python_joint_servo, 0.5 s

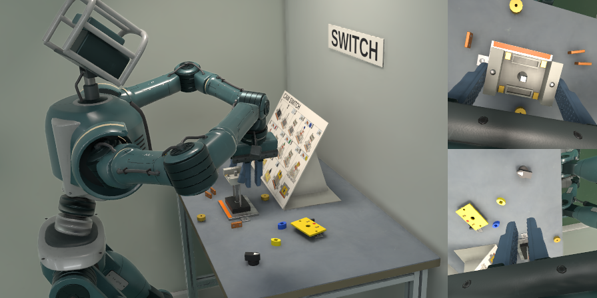R joints 118 64 -102 118 -67 88 -37, 382 -236 1023, 0 17 -98, -100 0 0, 14. L joints 102 20 -107 87 120 -87 62, 420 63 921, -34 0 -94, -1 100 0, 88. Torso joints 347. Base. Camera 29 -1456 1586, 21 91 -35, 97 -25 -7
right.servo_j([2.061, 1.118, -1.784, 2.052, -1.174, 1.536, -0.639])
right.gripper.move(0.014)
left.servo_j([1.772, 0.354, -1.872, 1.514, 2.092, -1.516, 1.078])
left.gripper.move(0.088)
torso.move(0.347)
base.move(0.000, 0.000, 0.000)

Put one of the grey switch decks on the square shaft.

left.servo_j([1.721, 0.348, -1.890, 1.507, 2.051, -1.476, 1.073])
left.gripper.move(0.078)
